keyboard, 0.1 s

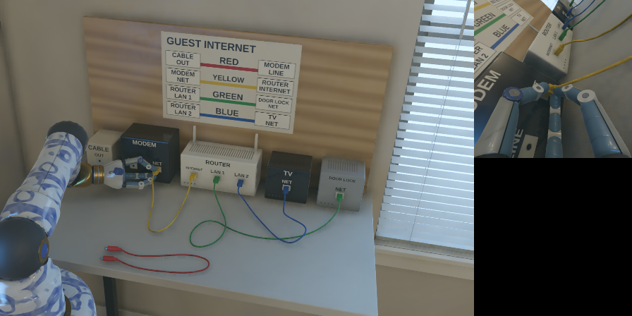R -229 801 1381, 94 12 32, -9 99 -12, 5, tips 0 -16 146, 6 5 144, -4 7 143. Base. Camera 848, 2 47 88, 100 -4 0

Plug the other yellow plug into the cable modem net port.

> a1 x1 thumb 0 -15 6 index 18 11 9 middle -17 10 8
